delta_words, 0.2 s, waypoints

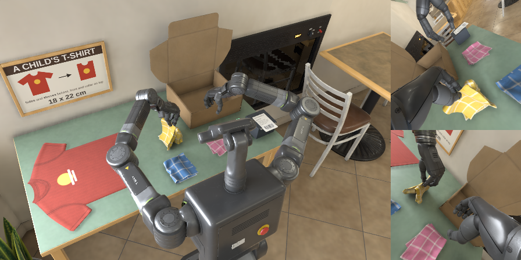R 123 954 1089, 0 100 0, -71 0 71, 43, tips 15 18 124, 21 76 125, 4 76 125, -13 76 122, -28 78 109. L -63 1035 1065, 3 100 2, -87 3 -50, 0, tips 14 -38 125, 22 -51 126, 4 -52 125, -13 -47 122, -28 -49 109. Base. Camera 1157, 3 71 70, 100 -4 0

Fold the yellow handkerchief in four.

R left 1t500500500i500500500m500500500r500500500l500499500 L right 17 up 11 away 8 tipnear 1 tipleft 2 open 1t502482494i498511496m500504498r500500500l500500500 B500500500
